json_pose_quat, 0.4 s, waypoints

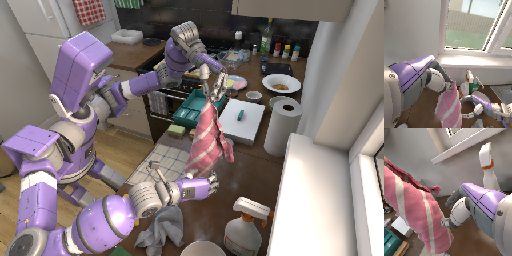R 610 -92 182, 0 87 -50, 100 0 0, 36, tips 15 21 124, 21 72 125, 4 72 125, -12 73 121. L 610 12 402, 8 -67 -74, -99 0 -10, 0, tips 14 -41 125, 21 -49 125, 5 -49 126, -13 -47 121. Base. Camera 723 -506 754, -24 71 -66, 96 29 -5
{"right": {"position": [0.610, -0.092, 0.182], "rotation": [0.353, -0.612, -0.613, -0.354], "gripper": 0.036, "thumb": [0.015, 0.021, 0.124], "index": [0.021, 0.072, 0.125], "middle": [0.004, 0.072, 0.125], "ring": [-0.012, 0.073, 0.121]}, "left": {"position": [0.610, 0.012, 0.402], "rotation": [0.219, 0.648, -0.671, 0.288], "gripper": 0.000, "thumb": [0.014, -0.041, 0.125], "index": [0.021, -0.049, 0.125], "middle": [0.005, -0.049, 0.126], "ring": [-0.013, -0.047, 0.121]}, "base": [0.000, 0.000, 0.000]}

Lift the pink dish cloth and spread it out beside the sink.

{"right": {"position": [0.607, -0.106, 0.182], "index": [0.021, 0.073, 0.125], "middle": [0.004, 0.073, 0.125], "ring": [-0.013, 0.072, 0.122]}, "left": {"thumb": [0.021, -0.080, 0.102], "index": [0.018, -0.025, 0.112], "middle": [0.005, -0.037, 0.119]}}
